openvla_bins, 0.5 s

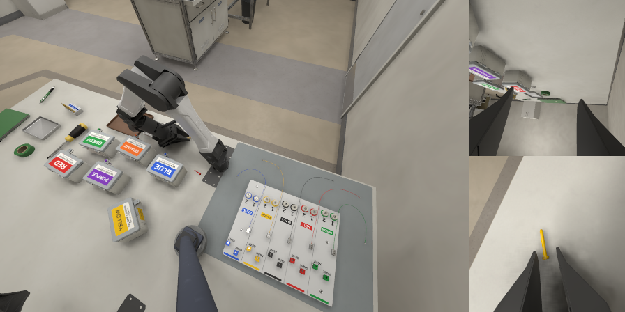R -220 -87 749, 50 32 81, 22 86 -47, 23. L -479 319 329, -43 -13 89, -80 52 -31, 75. Camera 627, 0 -48 -88

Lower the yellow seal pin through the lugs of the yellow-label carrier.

129 129 127 128 129 128 0 128 128 128 128 128 128 255
